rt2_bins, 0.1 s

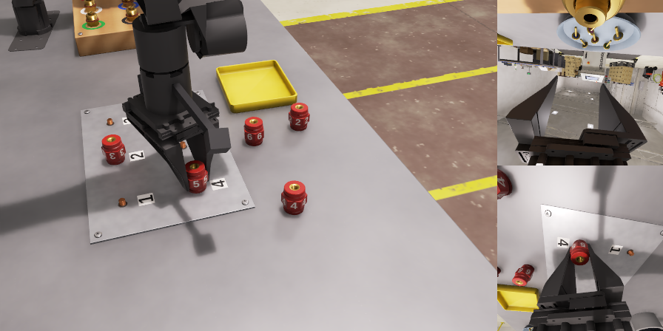R 377 -261 22, 0 0 -100, -86 -52 0, 27. L 358 296 106, 89 -6 -46, 10 99 7, 75. Camera 395 -759 435, 8 78 -63, 99 -12 -2

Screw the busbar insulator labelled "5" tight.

0 128 128 128 128 128 125 174 128 128 128 128 128 128 0
